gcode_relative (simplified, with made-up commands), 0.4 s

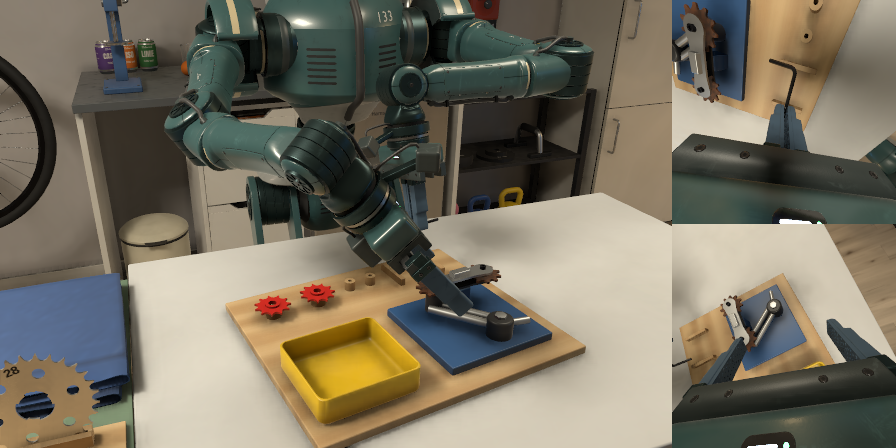R 647 -87 930, 9 66 -74, 99 -13 0, 110. L 423 -3 894, 22 7 -97, -96 -15 -23, 3. Base. Camera 1187 -393 1271, -87 29 -41, 32 95 -1

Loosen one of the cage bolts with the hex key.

T2 G91 G1 X16.7 Y-11.7 Z24.7 A-8.1 B26.9 C10.0 S0.4
